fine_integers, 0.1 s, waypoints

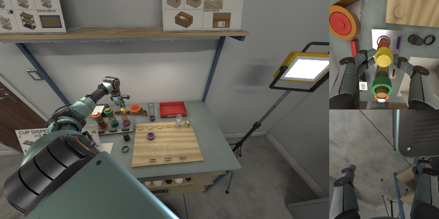R 74 -277 542, 14 -4 -99, 5 100 -4, 126, tips 0 -75 146, 12 74 147, -12 74 147. L 421 651 1028, 0 0 -100, -75 -66 0, 35, tips 0 27 145, 12 -25 146, -12 -26 147. Base. Head 35 43. Camera 119 50 1599, 60 42 -69, 57 -82 0
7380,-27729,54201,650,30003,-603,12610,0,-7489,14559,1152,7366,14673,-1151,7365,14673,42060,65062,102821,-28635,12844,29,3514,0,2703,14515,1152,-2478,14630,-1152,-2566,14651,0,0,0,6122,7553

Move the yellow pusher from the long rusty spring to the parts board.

7426,-27745,54095,656,30040,-708,12610,0,-7487,14560,1152,7360,14675,-1151,7360,14675,42391,62850,103821,-28648,12855,29,2029,0,1381,14130,1152,-1581,14425,-1152,-1470,14355,-22,16,-1,6101,7553
